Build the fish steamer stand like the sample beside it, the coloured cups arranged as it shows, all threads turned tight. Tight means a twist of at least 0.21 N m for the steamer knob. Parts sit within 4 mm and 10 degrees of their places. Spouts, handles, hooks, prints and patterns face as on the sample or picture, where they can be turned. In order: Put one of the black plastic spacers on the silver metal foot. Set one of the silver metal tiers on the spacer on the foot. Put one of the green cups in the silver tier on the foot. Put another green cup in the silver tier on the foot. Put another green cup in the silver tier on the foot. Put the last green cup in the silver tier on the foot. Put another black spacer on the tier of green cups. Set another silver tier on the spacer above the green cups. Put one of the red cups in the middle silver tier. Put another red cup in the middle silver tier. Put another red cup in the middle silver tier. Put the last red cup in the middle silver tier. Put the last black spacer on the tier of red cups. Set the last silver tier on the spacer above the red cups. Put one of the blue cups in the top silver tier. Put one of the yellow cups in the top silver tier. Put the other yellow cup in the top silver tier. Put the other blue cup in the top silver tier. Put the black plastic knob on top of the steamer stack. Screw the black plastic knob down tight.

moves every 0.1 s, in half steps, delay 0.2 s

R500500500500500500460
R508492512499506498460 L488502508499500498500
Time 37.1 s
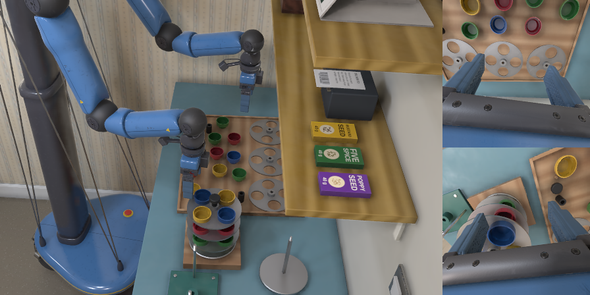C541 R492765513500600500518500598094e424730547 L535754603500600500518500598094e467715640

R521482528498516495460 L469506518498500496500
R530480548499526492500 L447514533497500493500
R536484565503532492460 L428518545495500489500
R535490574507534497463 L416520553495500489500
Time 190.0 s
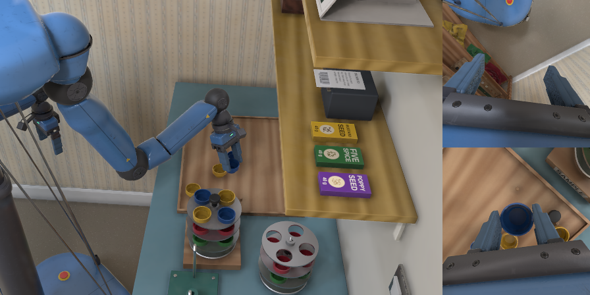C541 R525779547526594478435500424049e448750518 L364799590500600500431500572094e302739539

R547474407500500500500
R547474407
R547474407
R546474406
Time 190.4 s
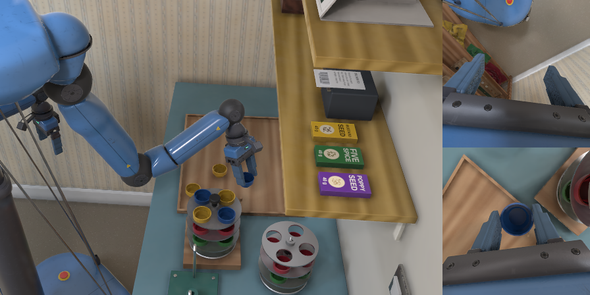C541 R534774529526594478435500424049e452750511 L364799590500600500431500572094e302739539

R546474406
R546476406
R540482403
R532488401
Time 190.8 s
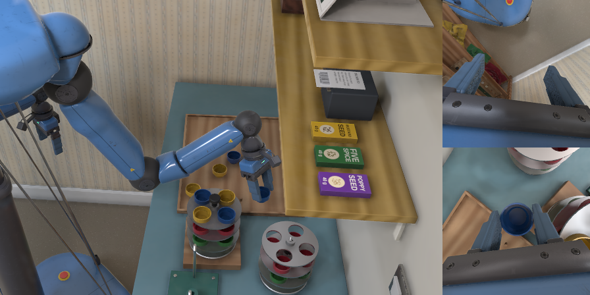C541 R546768505526594478435500424049e459748505 L364799590500600500431500572094e302739539

R521498401
R509508406
R498510425
R494510450
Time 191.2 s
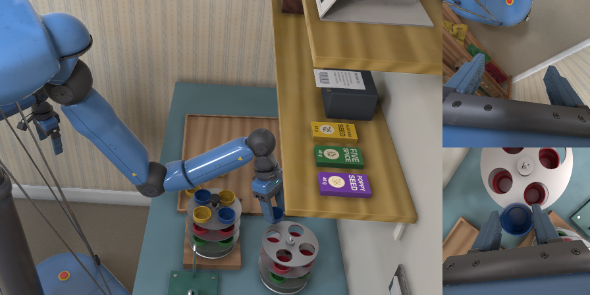C541 R552766486526594478435500424049e465746497 L364799590500600500431500572094e302739539

R495506476
hold
R500500500
hold
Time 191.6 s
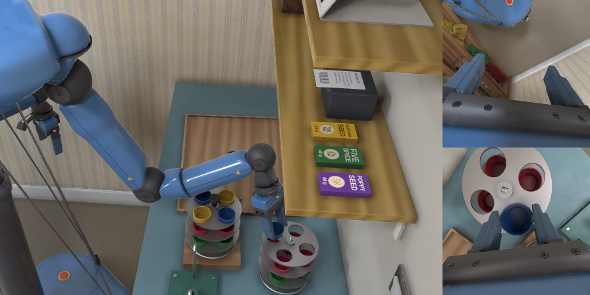C541 R551768474526594478435501424049e464746493 L364799590500600500431500572094e302739539

R500502500
R500510500
R502520501
R502524501
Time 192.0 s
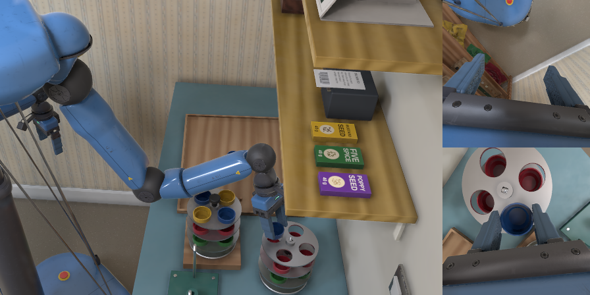C541 R552769474526594478435500424049e464746493 L364799590500600500431500572094e302739539

R500520500500500500510
R500512500
hold
hold
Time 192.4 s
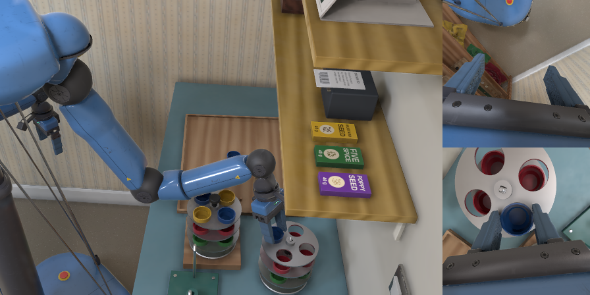C541 R552773474526594478435500424049e462747493 L364799590500600500431500572094e302739539

hold
hold
R499496502
R497480510
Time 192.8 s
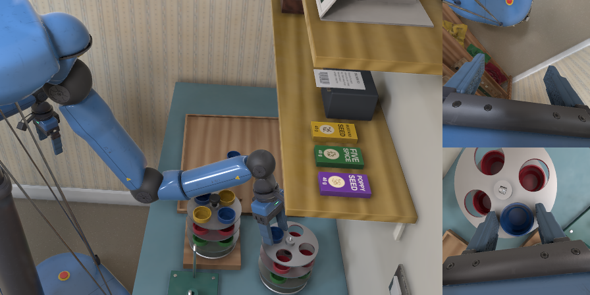C541 R552774474526594478435500424059e462747493 L364799590500600500431500572094e302739539

R493466524
R486476556
R480494590
R475504606
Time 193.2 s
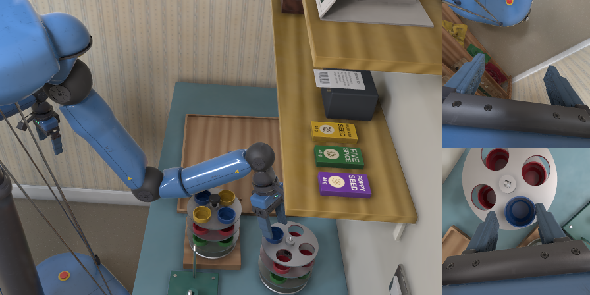C541 R551769478526594478435500424059e463747494 L364799590500600500431500572094e302739539

R472510607500500500503
R469514605
R460518600
R450524594
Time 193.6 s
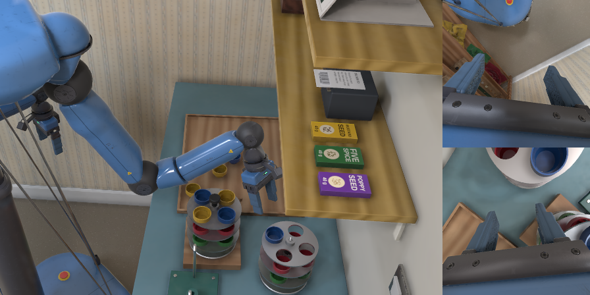C541 R545770501527594478435500424059e459749502 L364799590500600500431500572094e302739539

R442530587
R433534579
R426538571
R422542563
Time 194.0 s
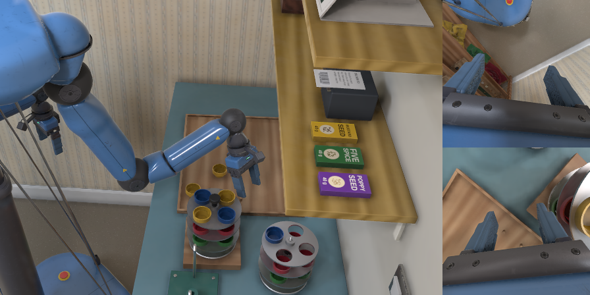C541 R533776521526594478435500424062e451751508 L364799590500600500431500572094e302739539

R418544557
R415544550
R413546546
R413546542
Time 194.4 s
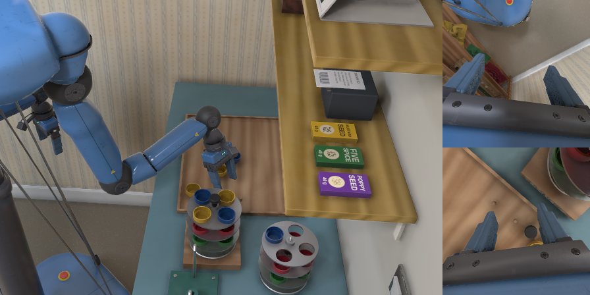C541 R516786535527594478435500424062e438755508 L364799590500600500431500572094e302739539

R418546538
R436536530
R456524520
R478512510
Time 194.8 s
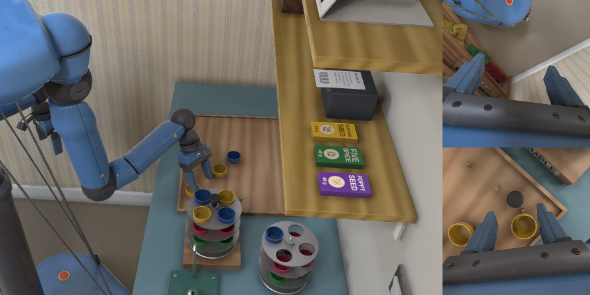C541 R497795544527594478435500424062e427757503 L364799590500600500431500572094e302739539

R494504503
hold
hold
R500514500
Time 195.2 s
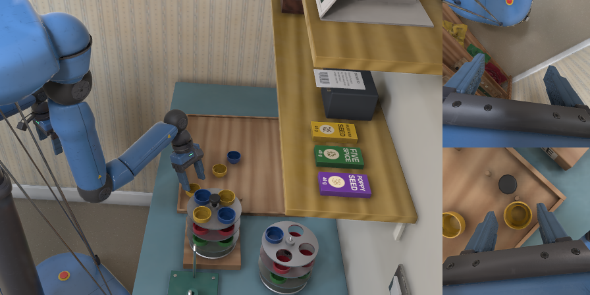C541 R493798546526594478435500424062e424757501 L364799590500600500431500572094e302739539

R500530500
R500534500
R500530500
R500518500
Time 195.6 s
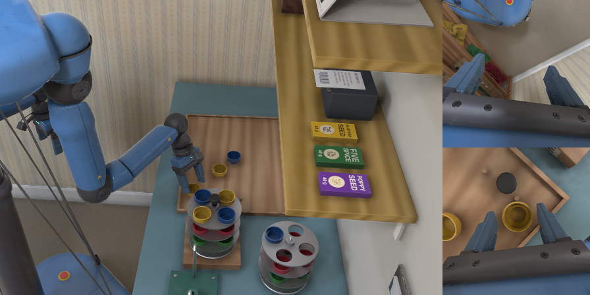C541 R493802546526594478435500424062e424757501 L364799590500600500431500572094e302739539

hold
hold
R500498500500500500480
hold
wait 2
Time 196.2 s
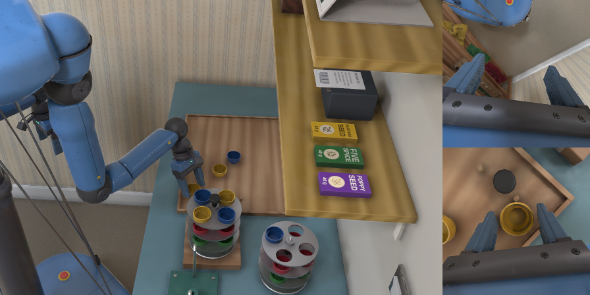C541 R493805546526594478435500424062e423757501 L364799590500600500431500572094e302739539

hold
hold
R500496500
R500474500
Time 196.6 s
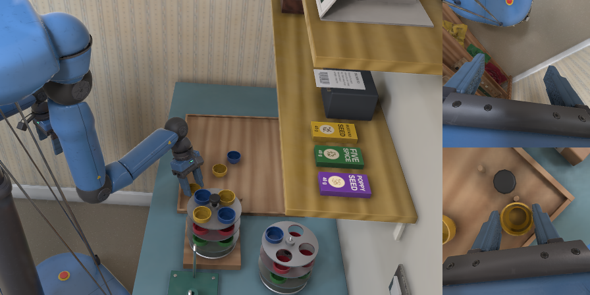C541 R493805546526594478435500424049e423757501 L364799590500600500431500572094e302739539

R506450497
R526434483500504500504
R549426468500506500500
R569436457500508500500
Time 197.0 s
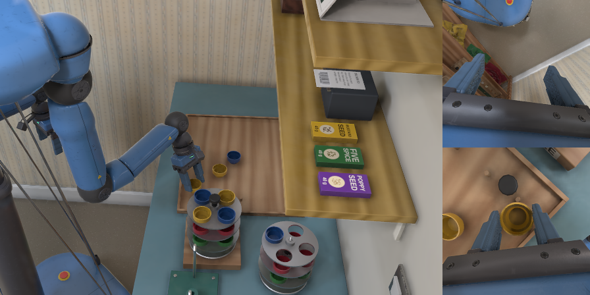C541 R493800546526594478435501424049e424757501 L364799590500600500431500572094e302739539

R583450449500510500500
R587456446500510500500
R585456445501510498500
R582458443501510498500
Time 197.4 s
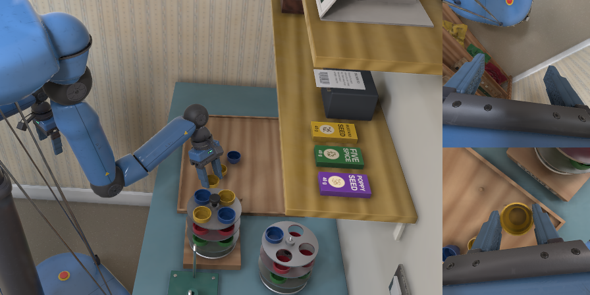C541 R510785535524594477430501428049e432756506 L364799590500600500431500572094e302739539

R581458441501510498500
R578460434500512500500
R573460427498512499500
R565462420498512499500
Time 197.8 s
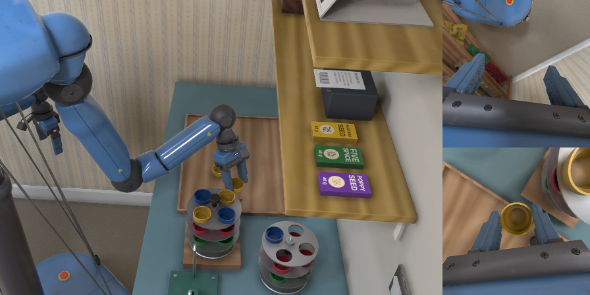C541 R528775522523595477425502434049e446753508 L364799590501600500431500572094e302739539

R557464415498514499500
R549466408498514499500
R543468402498514499500
R533472399497514501500
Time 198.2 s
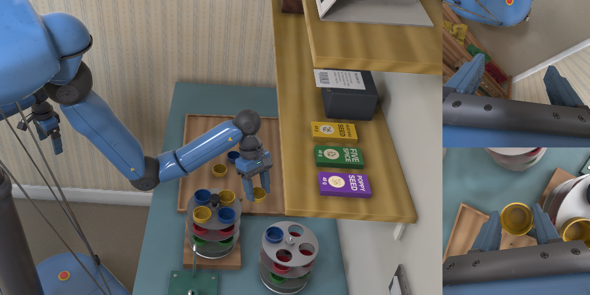C541 R542767504520594474418501442049e459748506 L364799590500600500431500572094e302739539

R527476398497514501500
R527482395497514501500
R525490394497516501500
R525506399498518499500
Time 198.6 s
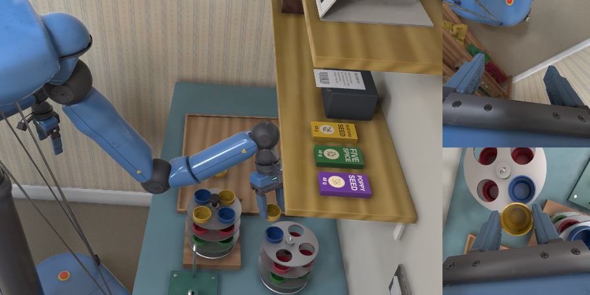C541 R550762482517594471413500451049e468743499 L364799590500600500431500572094e302739539

R526522408498518499500
R521532436500514500500
R513532466501510498500
R506520490
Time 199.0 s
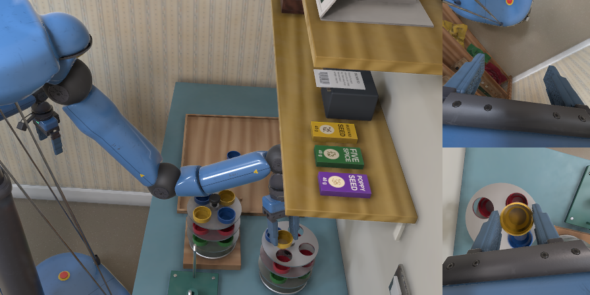C541 R555764460512594468407499463049e474739490 L364799590500600500431500572094e302739539

hold
R499500502
hold
R500502500
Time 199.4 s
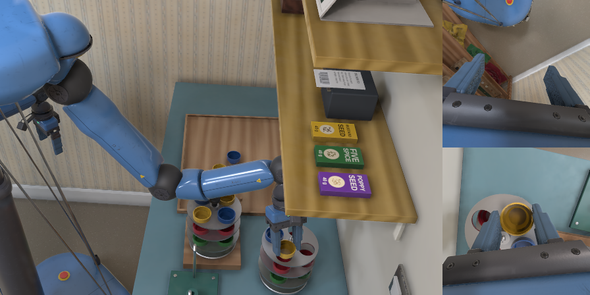C541 R557768457512594468406500466049e475738488 L364799590500600500431500572094e302739539

R500510500
R499520502
R499524502
R499520502500500500510
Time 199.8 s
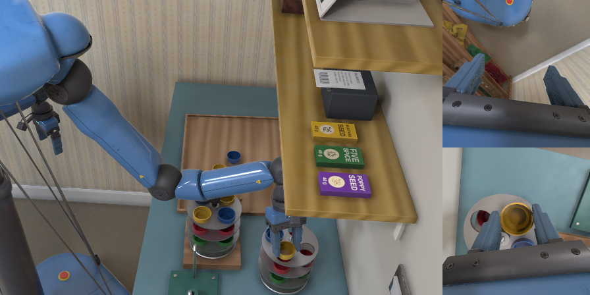C541 R557770457512594468406500466049e475738488 L364799590500600500431500572094e302739539

R500510500
R500504500
R500500500
hold
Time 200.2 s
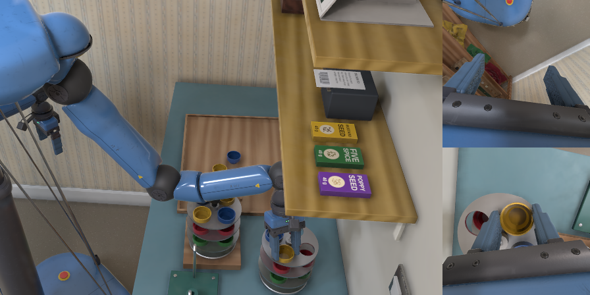C541 R557773458512594468406500466049e474739488 L364799590500600500431500572094e302739539

hold
R500494500
R499474502
R497456510500502500500
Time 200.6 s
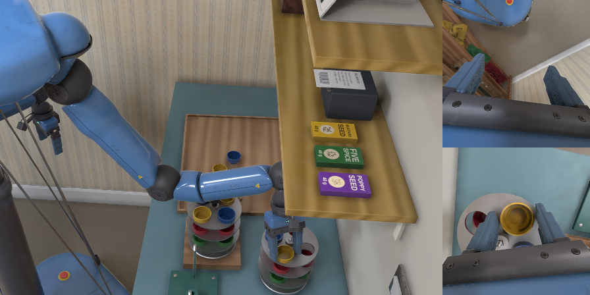C541 R557773458512594468406500466059e474739488 L364799590500600500431500572094e302739539

R486460543505510499500
R477476579511520497500
R471504597513524498500
R470526603513524498503
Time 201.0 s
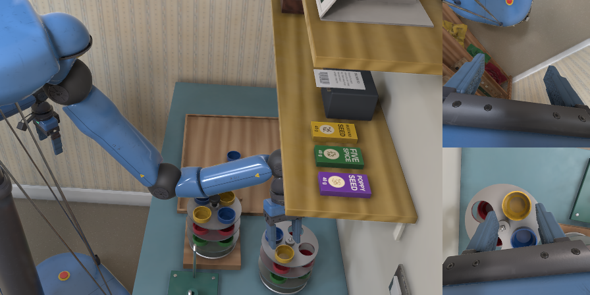C541 R555766464511595470404502471059e475739489 L364799590500600500431500572094e302739539

R469538605513524498500
R470538603513524498500
R469536600513524498500
R469536600513524498500
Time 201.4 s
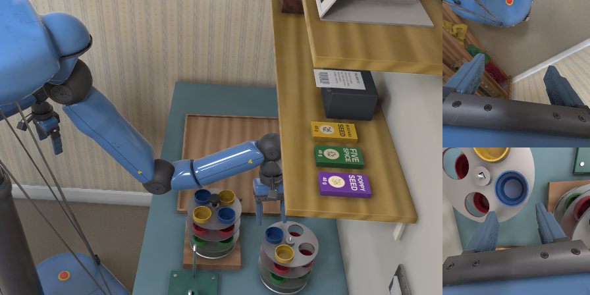C541 R548772487508597477401506490062e470743497 L364799590500600500431500572094e302739539

R471536601513526501500
R470536603513526501500
R470536603512524500500
R470536603512524500500
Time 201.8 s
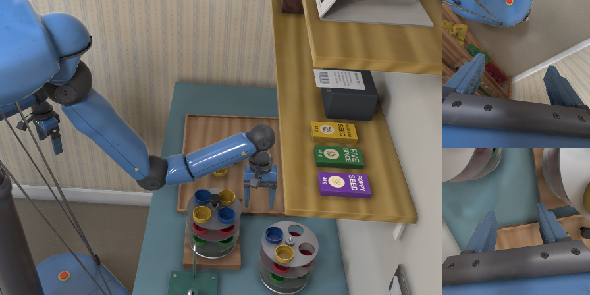C541 R541780509505599485401506510062e464746504 L364799590500600500431500572094e302739539

R471534601513524501500
R469534600512524503500
R465534600511522502500
R460532600508520502500
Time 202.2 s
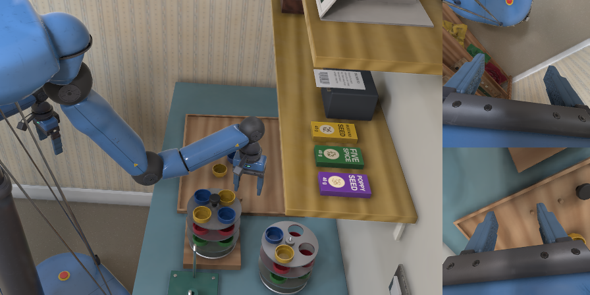C541 R535788532502600493404504529062e460747510 L364799590500600500431500572094e302739539

R457528598508514502500
R452524595506510501500
R448522590
R447520583502502501500
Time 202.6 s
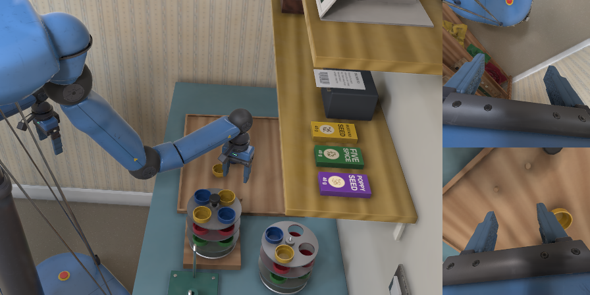C541 R526795554500600499409501541062e457747516 L364799590500600500431500572094e302739539

R455514564
R469508545
R485504521
hold
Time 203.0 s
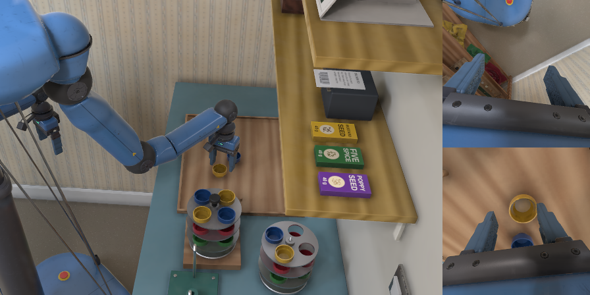C541 R515798571500600499410500543062e453748522 L364799590500600500431500572094e302739539

R500500500
hold
R500502500
R500516500
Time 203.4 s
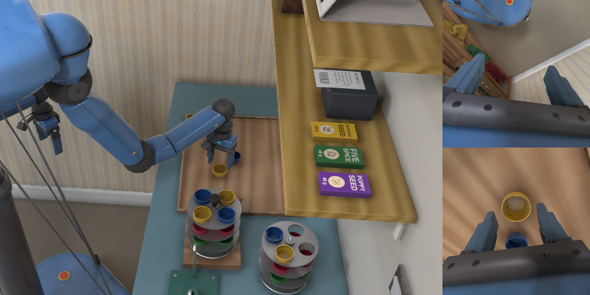C541 R514799572500600500410500543062e452747523 L364799590500600500431500572094e302739539

R501530498
R501534498
R498530499
R498516499
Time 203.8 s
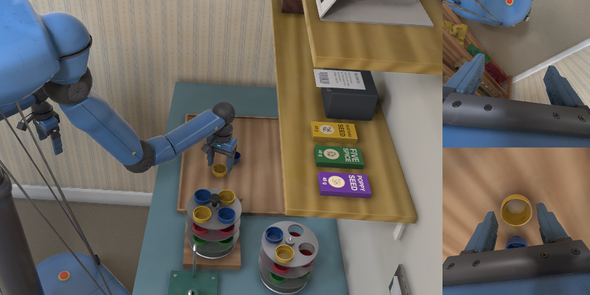C541 R514803572499600500410500543062e452748523 L364799590500600500431500572094e302739539

R500504500
hold
R500498500501500498480
hold
hold
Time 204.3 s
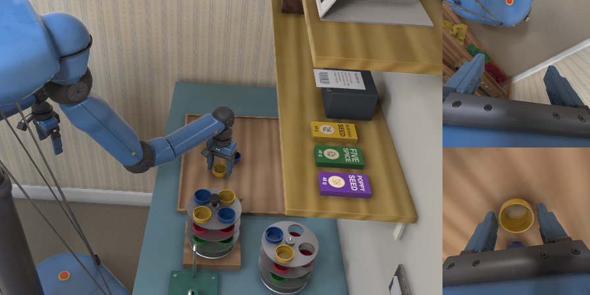C541 R514807572500600500410500543062e452748522 L364799590500600500431500572094e302739539

hold
hold
hold
hold
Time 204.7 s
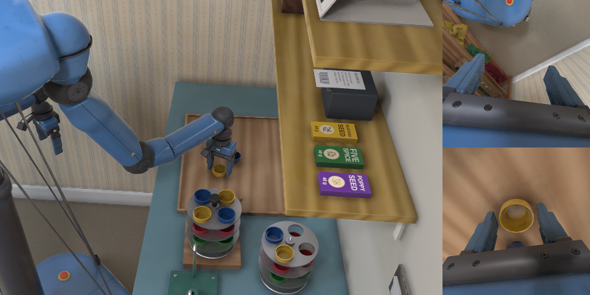C541 R514806572500600500410500543061e452748522 L364799590500600500431500572094e302739539

hold
R500496500
R501474498
R506452494
R524444467
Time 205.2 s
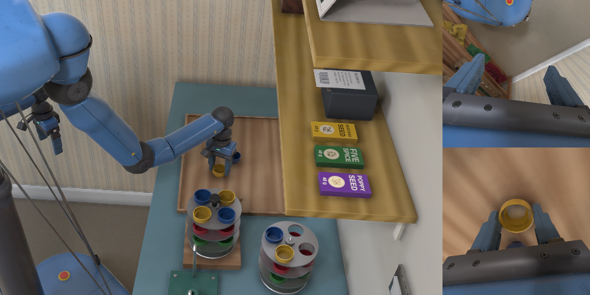C541 R514806572500600500410500543050e452748522 L364799590500600500431500572094e302739539

R544446437
R555454421
R560460417
R561464415
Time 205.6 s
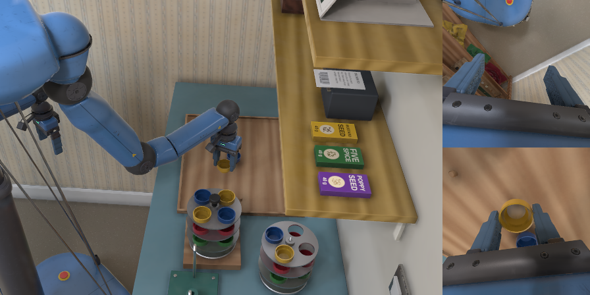C541 R519795565500600501410500543050e454748520 L364799590501600500431500572094e302739539

R561464415
R558462416
R558462416
R560462417
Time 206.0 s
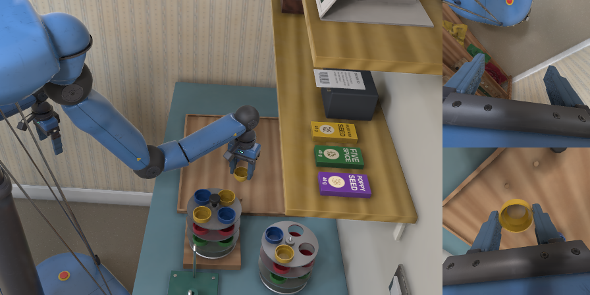C541 R533787546500600501410500543050e461745515 L364799590500600500431500572094e302739539

R561462415
R560464417
R560464417
R560462417
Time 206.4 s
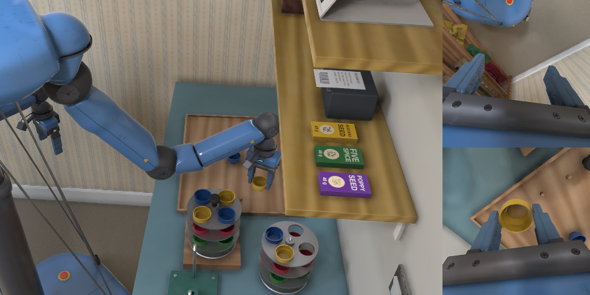C541 R546778528500600501410500543050e471741509 L364799590500600500431500572094e302739539

R558464416
R554468411
R546474406
R531488403
